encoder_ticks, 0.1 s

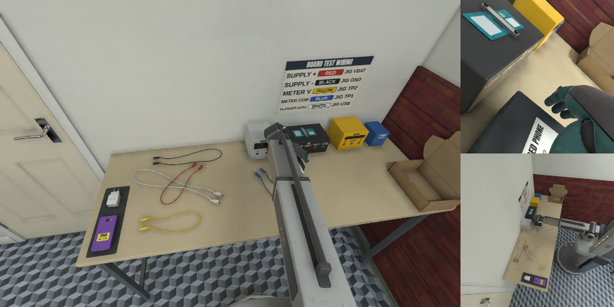R joints 1 82 182 -37 -77 86, 738 -117 74, -1 0 -100, 17 -99 0, 93, tips 15 -25 114, 21 118 110, 4 120 113, -12 120 111, -29 114 88. Torso joints 688. Base. Head 0 46. Camera 35 171 849, 69 0 -72, 0 -100 0
2059,2980,182,1624,1169,3027,93,15,-25,114,21,118,110,4,120,113,-12,120,111,-29,114,88,688,0,0,2048,2048,2572

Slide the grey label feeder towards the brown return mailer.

2059,2980,182,1624,1168,3027,93,15,-16,118,21,107,117,4,109,120,-12,109,117,-28,105,96,688,0,0,2048,2047,2572
